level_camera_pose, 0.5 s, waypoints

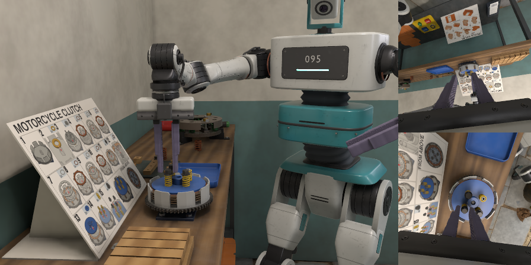R -80 259 865, 0 100 0, 100 0 -2, 24. L 331 198 784, -83 50 26, -30 0 -95, 40. Base. Camera 1196, 0 20 98, 100 2 0
R480565466500600500600500498024 L583550446417550526470500405040 B500500500

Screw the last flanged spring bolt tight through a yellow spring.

R479559475500600500595500532027
